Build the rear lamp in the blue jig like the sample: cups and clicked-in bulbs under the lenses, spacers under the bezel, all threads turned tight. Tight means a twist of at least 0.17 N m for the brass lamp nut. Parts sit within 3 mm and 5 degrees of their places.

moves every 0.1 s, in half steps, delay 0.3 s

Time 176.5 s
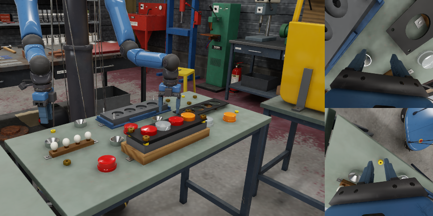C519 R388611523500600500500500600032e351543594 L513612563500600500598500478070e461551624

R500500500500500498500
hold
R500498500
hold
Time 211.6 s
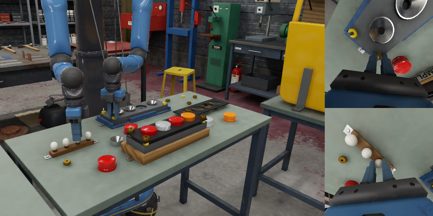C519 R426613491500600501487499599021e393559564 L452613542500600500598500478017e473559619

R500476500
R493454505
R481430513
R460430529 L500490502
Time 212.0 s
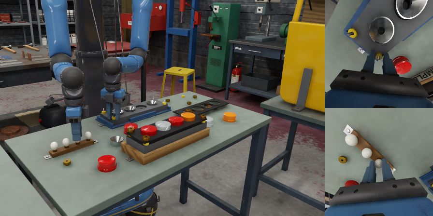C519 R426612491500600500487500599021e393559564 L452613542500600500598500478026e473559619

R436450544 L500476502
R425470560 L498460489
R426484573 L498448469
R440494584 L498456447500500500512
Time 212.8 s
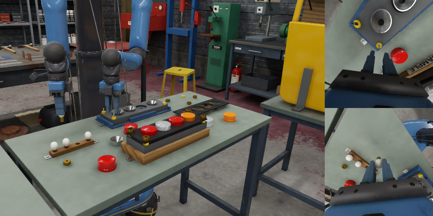C519 R406595510501600500487500599021e385560583 L452603535500600500598500479026e472557612

R522522594 L462508423
R525520578 L454510426
R520516553 L447512430
R513512527 L452512444
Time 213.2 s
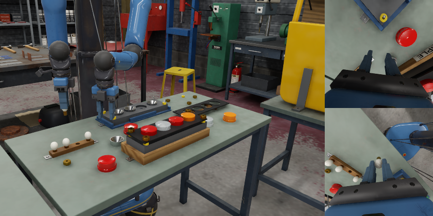C519 R404598532500600500487500599021e376556605 L447603517500600501598500479038e467550594

L463510460
L478506479
L491502492
R502498502
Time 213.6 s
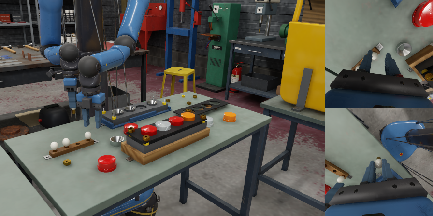C519 R408601544500600500487500599021e365552610 L437606502500600501598500478038e460538577

hold
hold
hold
L498512498
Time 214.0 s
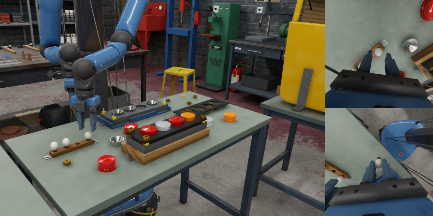C519 R409601545500600500487500599021e365552610 L434607499500600500598500479038e458534574

R500500500 L498522498
L500524500
L500520502
L500514502
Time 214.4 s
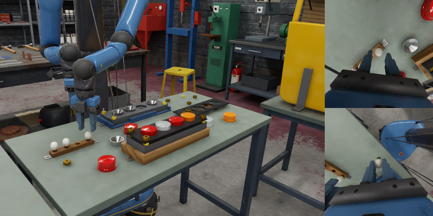C519 R409601545500600500487500599021e365552610 L434608499500600500598500478038e458534573

L500506500
hold
hold
L500500500500500500477
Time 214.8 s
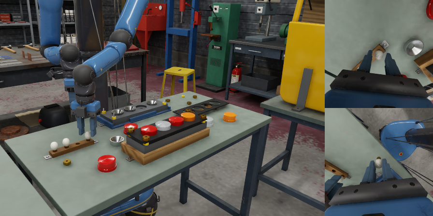C519 R409601545500600500487500599021e365552610 L434613499500600500598500479038e458532572

hold
L500502500
hold
hold
hold
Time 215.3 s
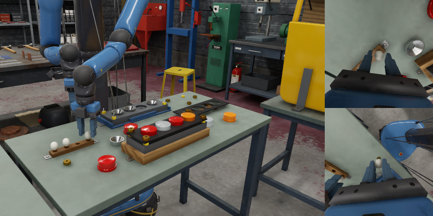C519 R409601545500600500487500599021e365552610 L434613499500600500598500478036e457532572

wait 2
L500482502500500500490
L502464502
L513442509
L530426522
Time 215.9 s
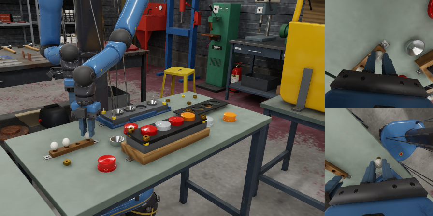C519 R409601545500600500487500599021e365552610 L434613499500600500598500478022e457532572

L555438540
L577462556
L585480566
L584488572
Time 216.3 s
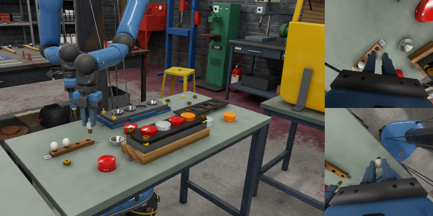C519 R409601545500600501487499599021e365552610 L437601501500600499598500478022e460538578

L579492575
L576494578
L571498583
R502500500 L566504587
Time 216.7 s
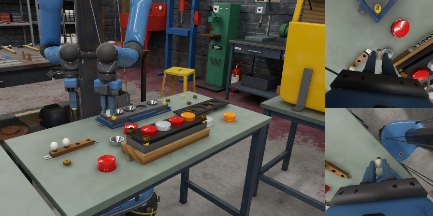C519 R409601545500600501487499599021e365552610 L454595515499600499598501478022e470550592

R516498499 L564506590
R535494497 L559502591
R558492497 L553502594
R580490500 L550504598
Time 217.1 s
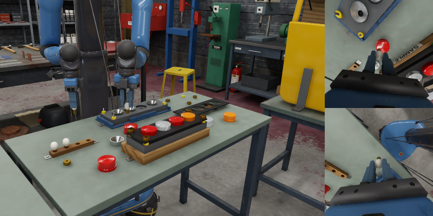C519 R409601545500600501487500599021e365552610 L470594533499600499598500478022e476557610

R589492505 L544506598
R591494514 L539508602
R589496526 L534512605
R585498535 L528514604
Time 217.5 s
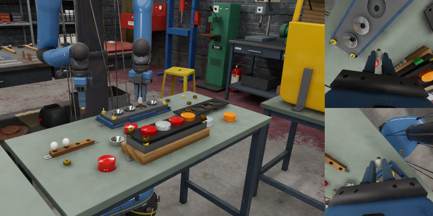C519 R419600544500600500487500599021e365556599 L481594551499600499598500478022e478560630

R579500542 L521516600
R571502545 L516516595
R552504537 L510512571
R534504525 L506508542
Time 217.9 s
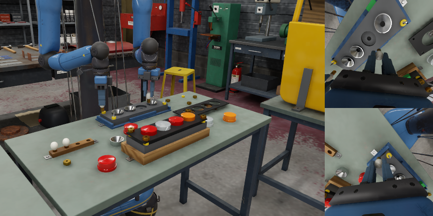C519 R441599549499600500487500599021e372559585 L490597577499600500598501478022e474559652

R516502513 L502506519
R504500503
hold
hold
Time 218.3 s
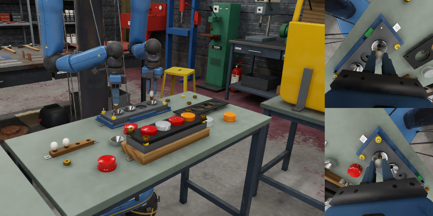C519 R453600558500600500487500599021e379560580 L492600593500600500598500478022e467554667

hold
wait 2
R500510500 L500510500
R500522502 L502522500
R500528502 L502528500
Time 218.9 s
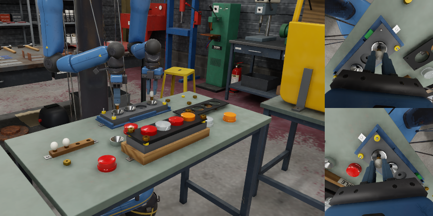C519 R454600558500600500487500599021e380560580 L492600593500600500598500478022e466554668

R500526500 L500526502
R500520500 L500520502
R500514500 L500514500
R500516500 L500516498
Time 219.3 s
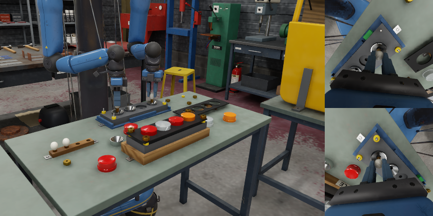C519 R454604558500600500487500599021e379560580 L493604593500600500598500479022e466553668

R500520500 L500520500
L500512500
hold
R500500500
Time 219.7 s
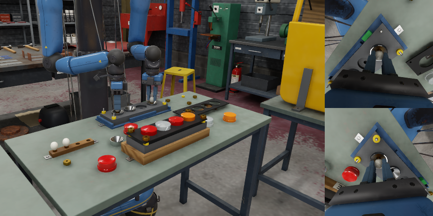C519 R454608558500600500487500599021e378560581 L493609593500600500598500478022e466553668

hold
R498502500 L500502500
R500510500 L500510500
R500518500 L498518500
R500524502 L500526500
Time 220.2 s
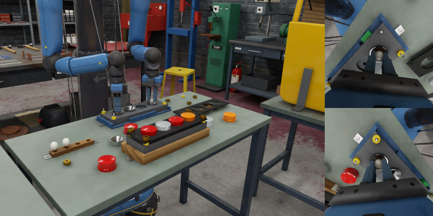C519 R454610558500600500487500599021e378560581 L493610593500600500598500478022e466553669

R500532500 L500534502
R498534500 L500534502
hold
R498524500 L500526502
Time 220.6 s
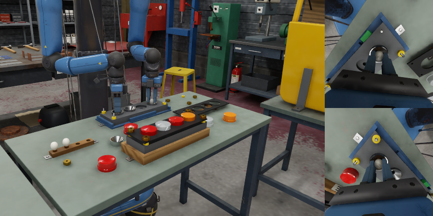C519 R454611558501600499487501599021e378560581 L492611593501600499598499479021e466553668

R498514500 L500516502
R498504502 L500506502
R498494502 L500496502
R498492502 L500494502
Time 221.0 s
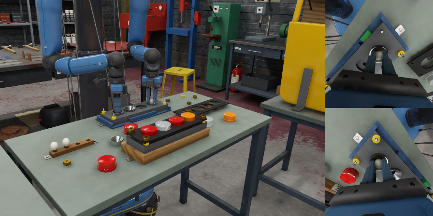C519 R454611558501600500487501599021e378560581 L492611593501600499598499479021e466553668

hold
hold
hold
hold
